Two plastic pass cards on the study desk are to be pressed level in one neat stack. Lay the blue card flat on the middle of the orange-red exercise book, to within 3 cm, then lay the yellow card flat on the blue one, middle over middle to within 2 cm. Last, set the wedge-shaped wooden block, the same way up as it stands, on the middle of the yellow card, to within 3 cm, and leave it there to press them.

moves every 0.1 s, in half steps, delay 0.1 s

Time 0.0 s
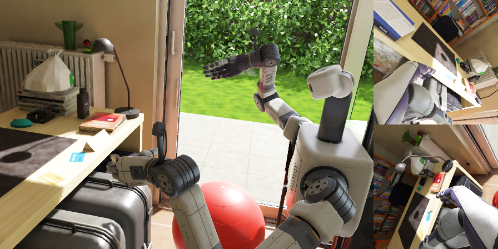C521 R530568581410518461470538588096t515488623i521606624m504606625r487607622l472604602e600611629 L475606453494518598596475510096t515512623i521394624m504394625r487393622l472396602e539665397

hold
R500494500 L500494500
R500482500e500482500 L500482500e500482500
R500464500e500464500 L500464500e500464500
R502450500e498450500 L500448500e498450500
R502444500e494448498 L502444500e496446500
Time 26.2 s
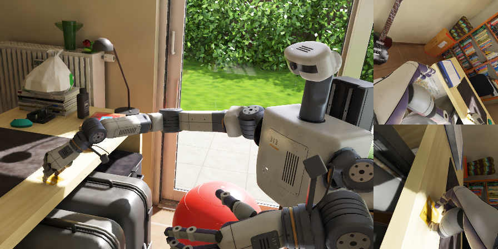C521 R393663518451582530447499415017t512528625i514577625m506544574r490540566l478539560e493624574 L513589368433518572568475569096t515512623i521394624m504394625r487393622l472396602e597649365

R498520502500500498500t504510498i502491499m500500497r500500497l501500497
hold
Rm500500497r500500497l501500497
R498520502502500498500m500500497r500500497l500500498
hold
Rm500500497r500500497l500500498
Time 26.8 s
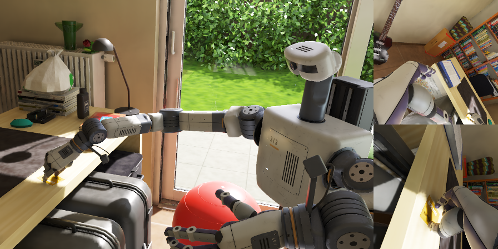C521 R394663518450582530447499415017t511529625i514577625m507544570r490540562l479539556e493624574 L513589368433518572568475569096t515512623i521394624m504394625r487393622l472396602e597649365

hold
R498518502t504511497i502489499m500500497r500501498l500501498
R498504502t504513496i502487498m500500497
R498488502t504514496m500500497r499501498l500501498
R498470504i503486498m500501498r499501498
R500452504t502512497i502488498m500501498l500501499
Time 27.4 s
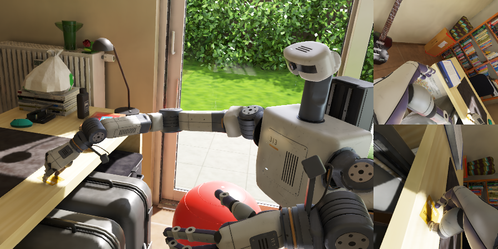C521 R393662518451582530447500415017t514529625i514577625m507544564r490541558l478540552e493623574 L512589368433518572568475569096t515512623i521394624m504394625r487393622l472396602e597649365

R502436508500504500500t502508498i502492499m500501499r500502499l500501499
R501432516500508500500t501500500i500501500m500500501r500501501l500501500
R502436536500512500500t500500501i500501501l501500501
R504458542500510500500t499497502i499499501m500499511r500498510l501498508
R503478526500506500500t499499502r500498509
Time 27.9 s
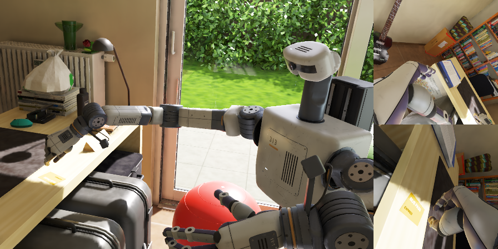C521 R394647523453582533442500418003t516538623i516568625m507544565r490542558l478541552e494618577 L512589368433518572568475569096t515512623i521394624m504394625r487393622l472396602e597649365

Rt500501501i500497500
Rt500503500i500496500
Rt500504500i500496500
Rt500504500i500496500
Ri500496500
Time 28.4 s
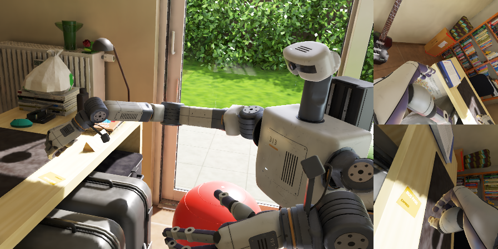C521 R394645525454582534441500419000t515539624i515564625m507544574r490540566l479539559e494618577 L512589368433518572568475569096t515512623i521394624m504394625r487393622l472396602e597649365

Rt500503500i500496500
Ri500496500
Rt500494500i500501500
R500504496t500477500i500514500
R500510492500498500500t500474500i499518500
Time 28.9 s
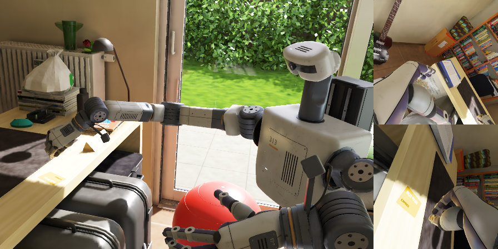C521 R394645525454582534441500419000t515542624i516559625m507544574r490540566l479539559e494618577 L512589368433518572568475569096t515512623i521394624m504394625r487393622l472396602e597649365

R499516488
R497516488500496500500
R497516488500496500500i500502500
R497514488500496500500
R499514488500496500500
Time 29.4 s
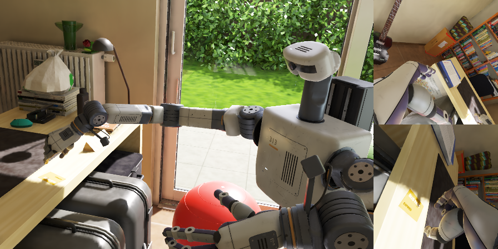C521 R394649522453582533443500418029t515516624i515577625m507544574r490540566l479539559e493620576 L512589368433518572568475569096t515512623i521394624m504394625r487393622l472396602e597649365

R499514488500496500500
R499514490500496500500
R497516490500496500500
R497516490
R499514488500498500500
